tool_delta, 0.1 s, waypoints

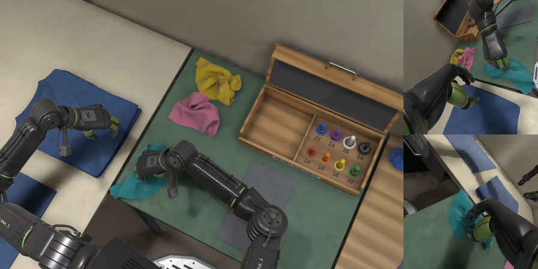R -218 1492 418, -2 100 1, -100 -2 8, 20, tips 15 29 124, 24 64 125, 6 64 125, -10 40 65, -21 40 58. L -347 1367 513, -1 100 0, -95 -1 -32, 35, tips 15 -22 125, 24 -71 125, 7 -72 125, -10 -40 66, -22 -39 60. Base. Camera 2371, -4 94 35, 100 4 0

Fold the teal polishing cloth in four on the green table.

R505501496500501484501t500499500i500500500m500500500r500500500l500500500 L499500501t500500500i500500500m500500500r500500500l500500500 B500500500
